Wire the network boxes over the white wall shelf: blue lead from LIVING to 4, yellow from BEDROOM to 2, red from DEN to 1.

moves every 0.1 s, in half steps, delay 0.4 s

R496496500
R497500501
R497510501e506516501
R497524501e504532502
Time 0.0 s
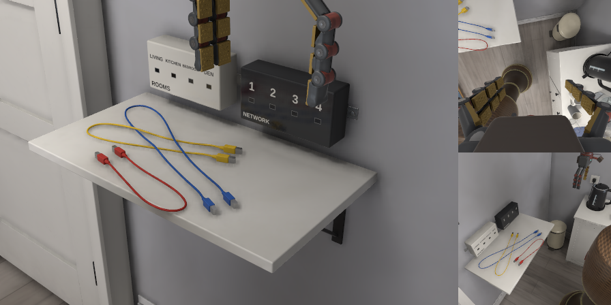C529 R513560390500600500569500428132e430426385

R496538500e504544502
R496546498e508548502
R496550498e511548501
R496544500e508546502
R497538501e504544502
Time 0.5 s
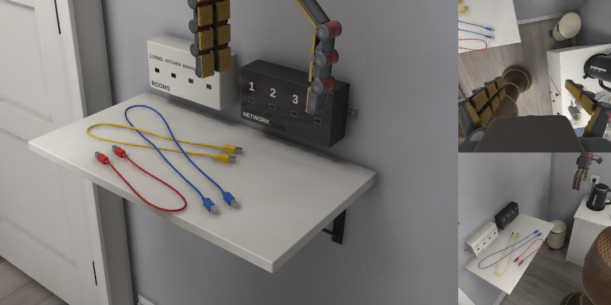C529 R513563390500600500569500428132e431429385

R496538500e504544502
R496538500e505544503
R496538500e506544501
R498536499e504544502
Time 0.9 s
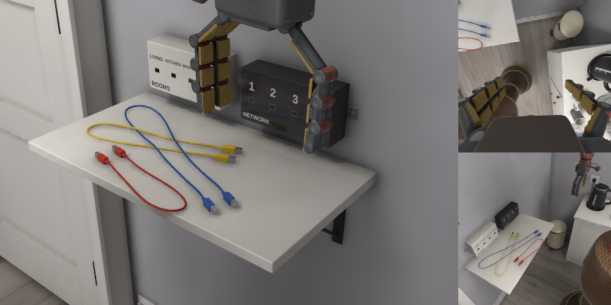C529 R513574390500600500569500428132e432439385

R498538499e504546502
R497540501e504546502
R496542500e505546503
R496538500e504544502
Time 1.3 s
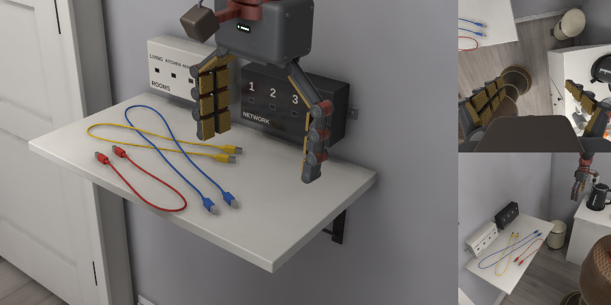C529 R513583390500600500569500428132e431447385

R496528500e499540502
R497514501e497528501
hold
hold
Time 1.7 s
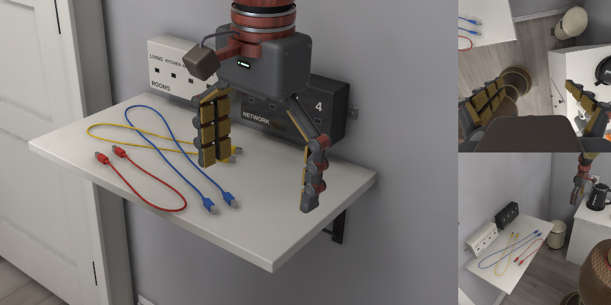C529 R513592390500600500569500428132e431457385

hold
hold
hold
R494506521498514499460
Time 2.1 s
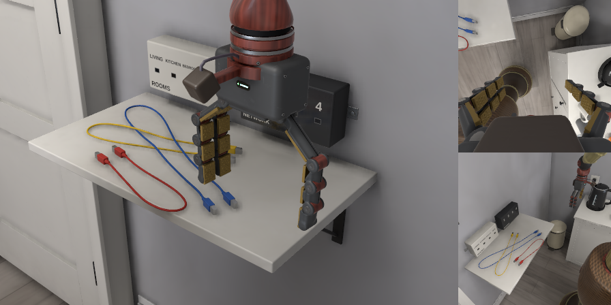C529 R513596390500600500569500428132e430462385

R491514545496530498460
R487520565497542496460
R487522574496550496500
R486524580496552496460
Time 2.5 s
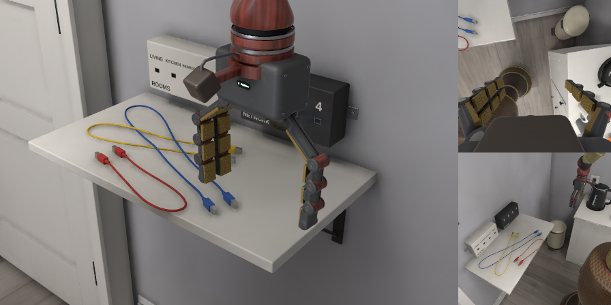C529 R513596390500600500569500428132e430462385

R486526580498552495460
R487524579498554495460
R487524579498554495460
R486524580499554493460
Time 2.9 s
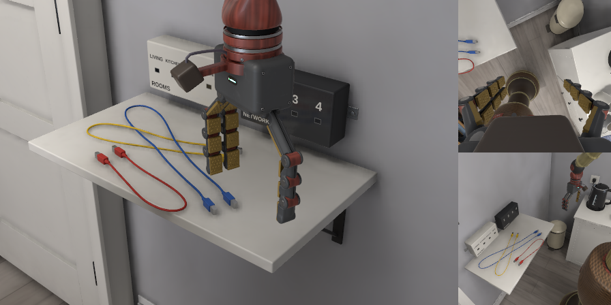C529 R512600402502600497546496411124e432463391

R485526580499554493460
R487524579499554493460
R487524579499552493460
R489524580500552491467
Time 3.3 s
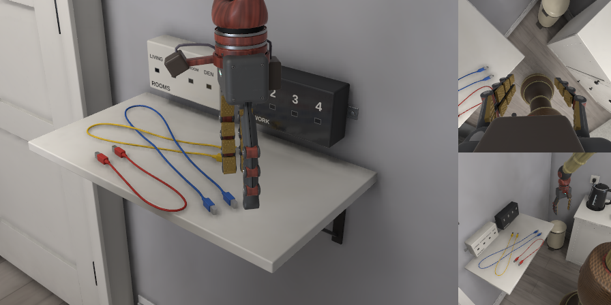C529 R510606419503600493508493401088e434466399

R487526579500554491500
R487524579500554491500
R487524579500554491500
R487524579501554489500
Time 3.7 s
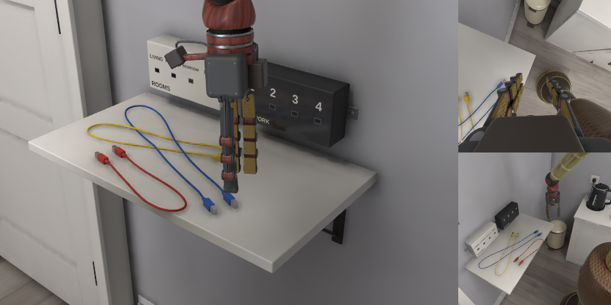C529 R508612436505599489469491405052e437470409

R488528577501552489500
R489538571501548489500
R492550561501542489500
R495552538501528494500
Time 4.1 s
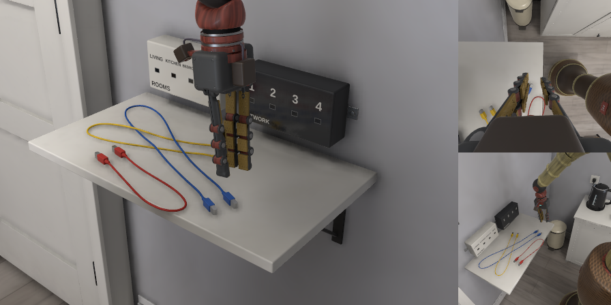C529 R506618453506599486435493424028e439476420

R497544514502512496500
R498524499
hold
hold
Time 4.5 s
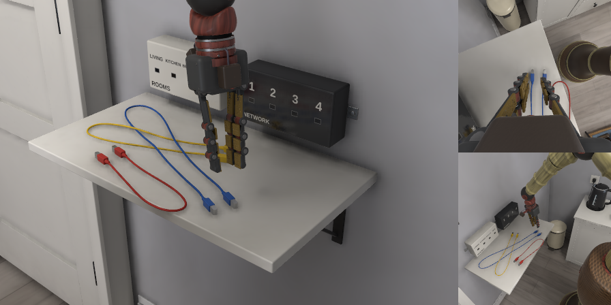C529 R504627469508598482413498451028e441484432

hold
hold
hold
hold
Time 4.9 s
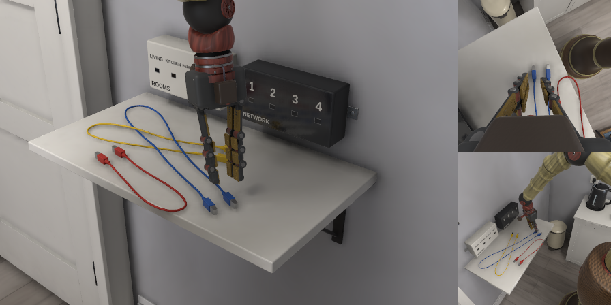C529 R503633471508598482410500456028e443488435

R500494496
hold
hold
hold
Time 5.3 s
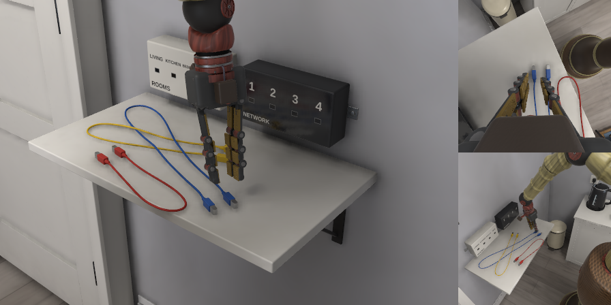C529 R503633471509598483410500456028e443488435

R499516497
R500534500
R499540497
R501530498500498500500
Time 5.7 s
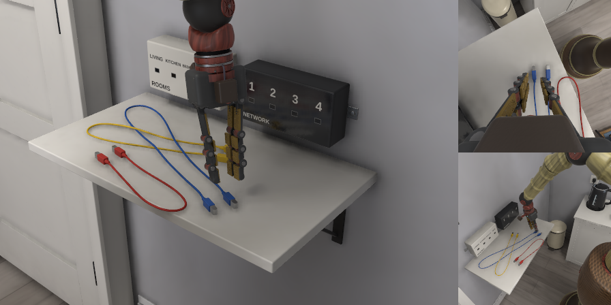C529 R504633470509598483410500456028e443488435

R499524497
R497520496
R497512496
hold
